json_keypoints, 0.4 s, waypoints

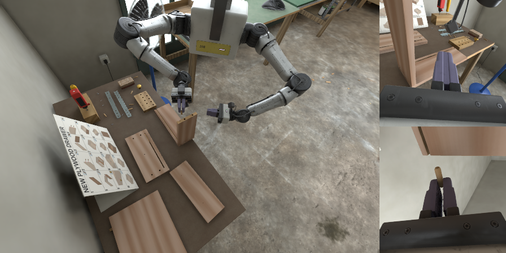R 604 -89 1068, 98 18 -2, -18 98 6, 6. L 514 44 961, 7 -100 0, -100 -7 0, 0. Base. Camera 1087 9 1700, -53 -6 -85, -18 98 5
{"right": {"points": [486.0, -111.1, 1071.1, 606.3, -102.1, 1067.3, 601.5, -76.1, 1069.0]}, "left": {"points": [505.5, 163.5, 961.7, 504.2, 43.1, 961.3, 524.1, 44.5, 961.2]}, "base": [0.0, 0.0, 0.000]}

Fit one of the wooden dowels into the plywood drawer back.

{"right": {"points": [506.7, -99.7, 1068.7, 625.4, -79.4, 1068.4, 620.4, -60.0, 1068.4]}, "left": {"points": [505.6, 163.3, 961.8, 504.3, 42.9, 961.3, 524.3, 44.4, 961.3]}, "base": [0.0, -0.1, 0.000]}
